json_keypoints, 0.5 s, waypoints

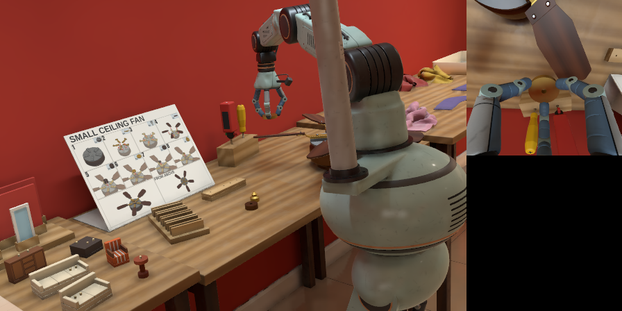R 591 -356 180, 0 4 -100, 44 90 3, 45, tips 0 -32 146, 25 15 145, -26 15 145. Base. Camera -660 1113 617, 67 -68 -29, -73 -68 -11
{"arm": {"points": [591.4, -360.3, 300.2, 576.9, -385.0, 179.3, 605.3, -326.9, 181.3], "thumb": [0.0, -31.6, 145.7], "index": [25.5, 14.8, 145.1], "middle": [-25.9, 15.1, 145.2]}, "base": [0.0, 0.0, 0.000]}

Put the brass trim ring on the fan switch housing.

{"arm": {"points": [588.8, -380.4, 299.9, 576.5, -398.8, 179.4, 599.7, -354.7, 180.6], "thumb": [0.0, -23.8, 143.6], "index": [15.8, 9.6, 142.1], "middle": [-16.4, 10.1, 142.2]}}
